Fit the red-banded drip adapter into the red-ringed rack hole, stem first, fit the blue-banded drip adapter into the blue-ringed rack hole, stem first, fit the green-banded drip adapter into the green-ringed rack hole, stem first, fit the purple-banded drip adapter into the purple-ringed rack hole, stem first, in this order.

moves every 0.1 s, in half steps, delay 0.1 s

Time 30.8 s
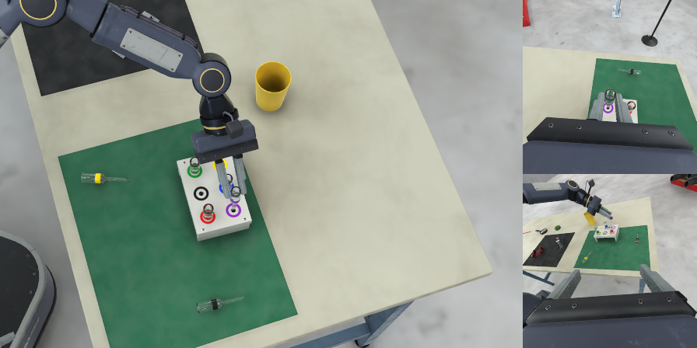C567 R418832325564556552552518417110e312762296 L514869387523568430405500469019e430802448

L498514500
L498512500
L498510500
hold
hold
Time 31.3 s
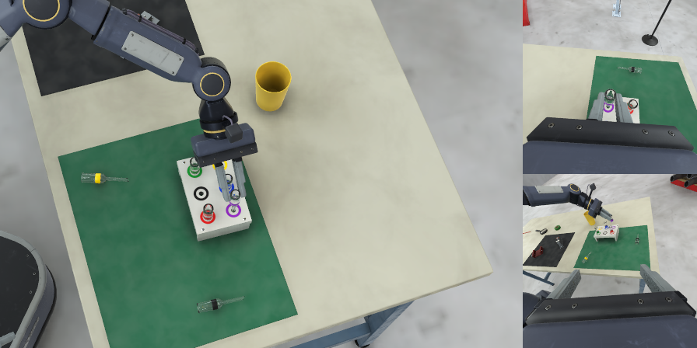C567 R418832325564556552552518417110e312762296 L514873386523568430405500469019e430804448

hold
L498514502
L498532502
L498540500e511530508
L498536500500500500513
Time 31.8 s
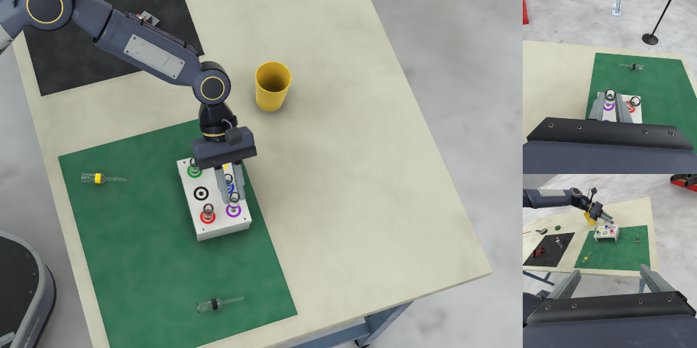C567 R418832325564556552552518417110e312762296 L514878387523568430405500469019e432807449

L498528500
L498514500
L498504500
hold
hold
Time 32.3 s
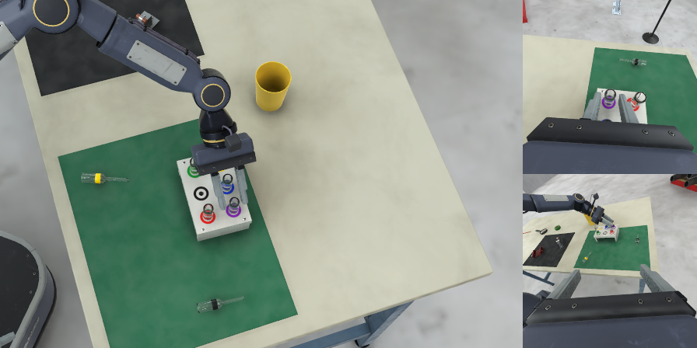C567 R418832325564556552552518417110e312762296 L514883387522568430405500469032e433810450

hold
L498498500
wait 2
L498482500
L498464500
L494436501
L486414502
L463410504
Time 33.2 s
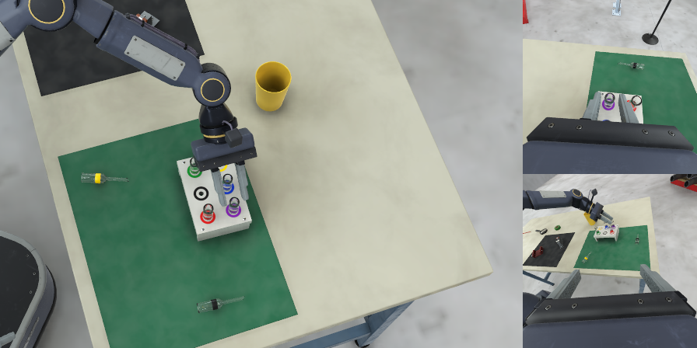C567 R419832325564556552552518417110e312762296 L513873387523568430405500469032e429802449

L438420508
L423434513
L421448513
L438462510
L461476506
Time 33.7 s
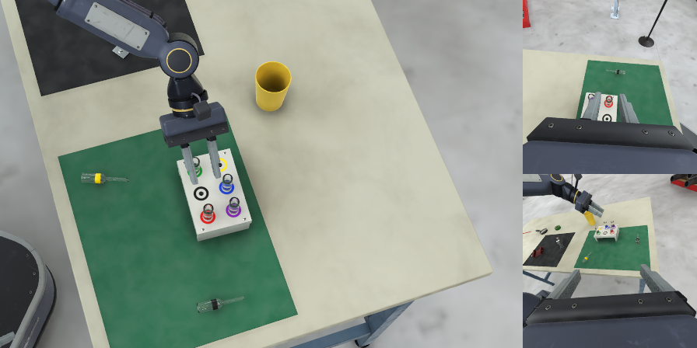C567 R418832325564556552552518417110e312762296 L496855390523568431405500469032e413785454

L481490503
L492496501
hold
hold
hold
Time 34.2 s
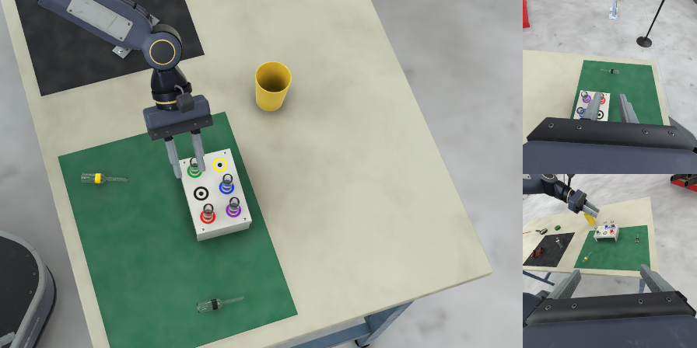C567 R418832325564556552552518417110e312762296 L493853390523568430405500469032e410783454

hold
hold
hold
hold
hold
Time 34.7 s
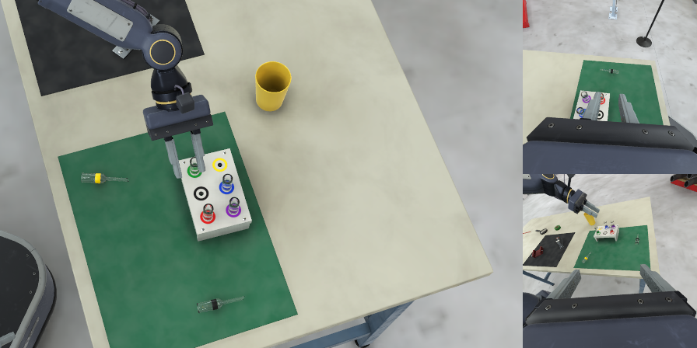C567 R418832325564556552552518417110e312762296 L493853390522568430405500469032e411783454

done
